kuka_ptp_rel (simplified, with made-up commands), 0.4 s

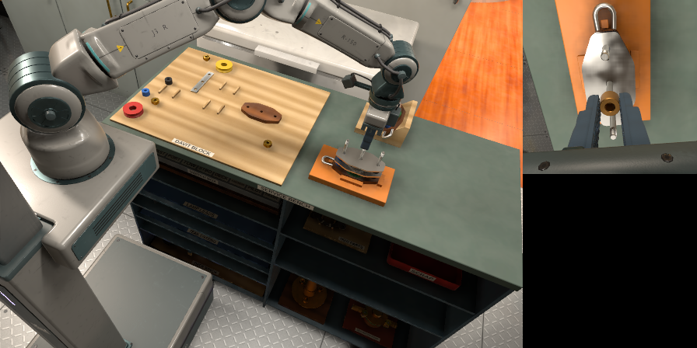R joints 43 63 -30 58 29 65 21, 428 -565 941, 0 0 -100, 100 -3 0, 18. Torso joints 586. Base. Camera -315 -535 1585, 62 20 -76, 38 -92 7

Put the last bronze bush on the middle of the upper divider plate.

PTP_REL {A1 0.15, A2 1.00, A3 0.35, A4 0.09, A5 0.22, A6 -1.09, A7 -0.12}
GRIP(0.2)
